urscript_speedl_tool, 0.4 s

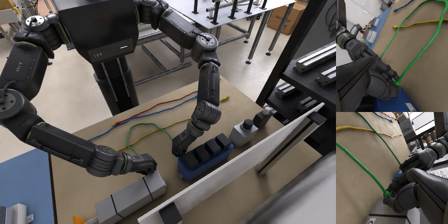R -94 608 224, 23 94 -24, 79 -4 62, 7, tips 16 30 103, 19 51 106, 5 49 106, -9 36 47, -18 35 43. L 31 607 298, 6 96 -27, 96 2 27, 7, tips 15 -30 104, 23 -50 106, 6 -49 106, -9 -36 46, -19 -35 42. Base. Camera 1505, -3 77 64, 100 4 0

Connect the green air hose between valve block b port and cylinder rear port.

speedl(in_tool([0.032, -0.042, -0.089, 0.04, -0.01, 0.14]), a=5) # right
rq_move(217) # right
set_thumb([-0.008, -0.083, 0.047]) # right
set_index([0.006, 0.056, 0.023]) # right
set_middle([0.004, 0.050, 0.027]) # right
set_ring([0.000, 0.000, 0.000]) # right
set_little([0.000, 0.000, 0.000]) # right
speedl(in_tool([0.034, 0.027, -0.086, -0.04, 0.00, -0.14]), a=5) # left
rq_move(177) # left
set_thumb([-0.011, 0.104, 0.041]) # left
set_index([0.010, -0.072, 0.019]) # left
set_middle([0.005, -0.068, 0.021]) # left
set_ring([0.002, 0.006, 0.015]) # left
set_little([0.000, 0.003, 0.015]) # left
set_base([-0.001, 0.000, 0.000])
